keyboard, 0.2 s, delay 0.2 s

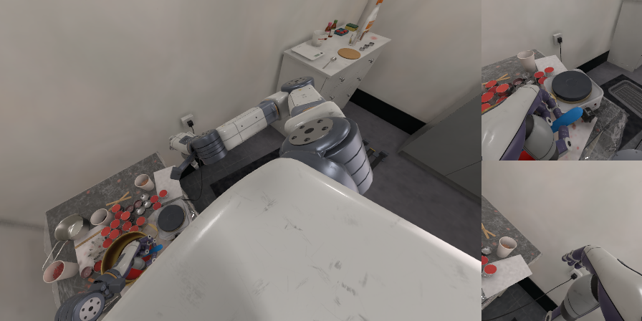R -206 491 323, -20 97 15, -77 -25 58, 96, tips 15 -12 123, 21 106 124, 4 106 125, -13 107 122, -28 104 102. L -310 678 35, 50 85 17, 32 0 -95, 4, tips 18 -32 107, 18 -59 107, 6 -44 65, -10 -41 58, -22 -41 52. Base. Camera 764, 0 85 53, 100 0 0

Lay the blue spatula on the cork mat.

L> r24 w1 k1 j4 x4
